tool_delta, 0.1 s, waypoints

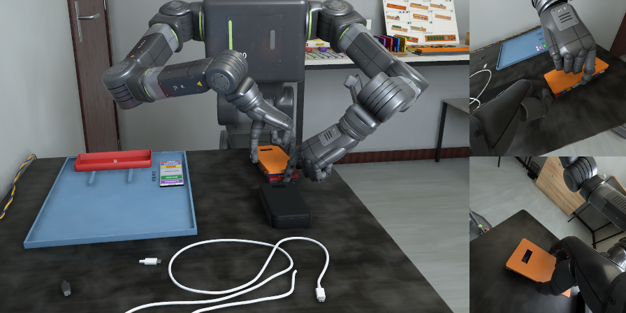R 81 379 1024, 0 100 0, 98 0 19, 43, tips 15 7 125, 14 86 125, 6 44 65, -10 40 58, -21 40 53. L 162 396 934, 1 94 35, 98 -7 16, 0, tips 33 -78 94, 28 -104 124, 6 -41 64, -10 -37 59, -22 -37 55. Base. Camera 1161, 0 35 94, 100 1 0

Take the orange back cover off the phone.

R500500495499499500485t502526497i502473496m500501498r500501498l500501499 L499502506496500500500t500500500i498502500m500500500r500500501l500500500 B500499500
